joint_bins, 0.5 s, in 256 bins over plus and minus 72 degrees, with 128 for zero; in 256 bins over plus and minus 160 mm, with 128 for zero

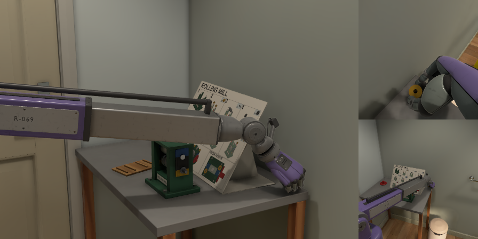R joints 11 83 313 -1 -43 66, 971 -148 21, 42 46 -78, 48 -84 -24, 11, tips 15 26 122, 15 68 123, 6 36 87, -8 31 78, -18 32 70. Torso joints 618. Base. Camera 169 -1271 555, 36 90 -25, 93 -37 -1

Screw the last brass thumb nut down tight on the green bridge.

128 128 128 128 128 128 0 128 139 125 129 118 126 128 125 122 128 127 123 130 126 121 128 128 128 128
